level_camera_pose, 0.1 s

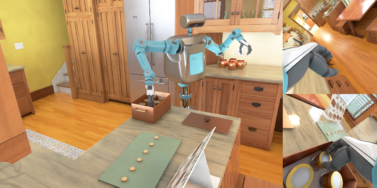R 41 612 1388, 0 100 -2, -10 -2 -100, 36, tips 15 21 125, 24 71 126, 6 73 125. L 985 413 2055, 0 100 0, -74 0 67, 44, tips 15 -18 124, 24 -76 125, 6 -76 126. Base. Camera 735, -2 36 93, 100 5 0
R510653597500600498490498400036t500500500i500500500m500500500 L746603764500600500426500567044t500500500i500500500m500500500 B500500500

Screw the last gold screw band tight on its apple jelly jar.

R510656598500600500449500414021t501505499i500499499m500497502 L746603763500600500426500567044
